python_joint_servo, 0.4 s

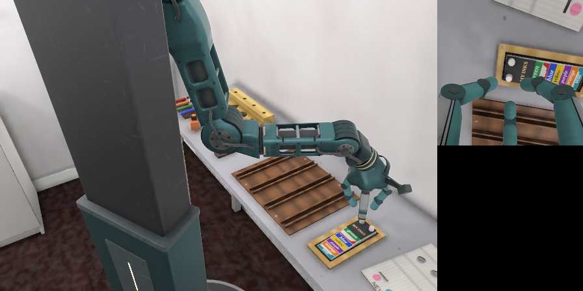R joints 64 6 87 12 -50 162, 280 -372 67, 3 -7 -100, -64 76 -7, 37, tips 0 -29 153, 22 13 153, -22 13 153. Torso joints 820. Base. Camera -451 -433 752, 67 46 -58, 53 -85 -5
arm.servo_j([1.116, 0.111, 1.510, 0.203, -0.872, 2.821])
arm.gripper.move(0.037)
arm.move_thumb(0.000, -0.029, 0.153)
arm.move_index(0.022, 0.013, 0.153)
arm.move_middle(-0.022, 0.013, 0.153)
torso.move(0.820)
base.move(0.000, 0.000, 0.000)

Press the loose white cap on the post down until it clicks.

arm.servo_j([1.129, -0.102, 1.821, 0.251, -0.760, 2.770])
arm.gripper.move(0.060)
arm.move_thumb(0.000, -0.038, 0.152)
arm.move_index(0.033, 0.019, 0.152)
arm.move_middle(-0.033, 0.019, 0.152)
